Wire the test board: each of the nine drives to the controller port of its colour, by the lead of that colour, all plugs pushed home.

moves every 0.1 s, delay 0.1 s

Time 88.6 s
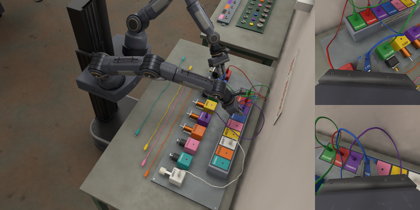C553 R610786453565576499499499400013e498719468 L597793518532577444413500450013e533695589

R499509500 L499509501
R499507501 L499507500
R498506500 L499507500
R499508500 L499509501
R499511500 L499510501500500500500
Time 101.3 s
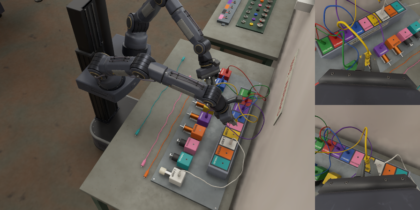C553 R595771428559581499503496400013e489712460 L576777480530580448412502453014e512689559

R504526499502502496500 L503526498496499500500
R502519500 L502519500497499500500
R500511500500501499500 L501512500
R500504501500501499500
L500500501
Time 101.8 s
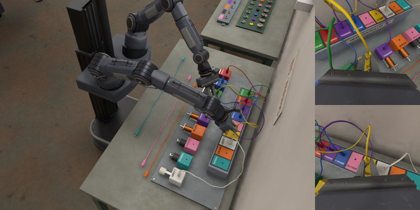C553 R598783427563578499499499400013e491718458 L578790478532577444413500451014e520695558

hold
hold
hold
hold
R492500495 L499502501
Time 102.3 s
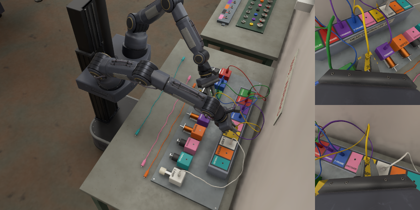C553 R598783427563577499499500400013e491718458 L578790478532577444413500451014e520695558

R486502489501499499500 L499506500499500500500
R488508491 L498512500
R496514498500500500500 L499515501
R504511506 L500511501
R507504509
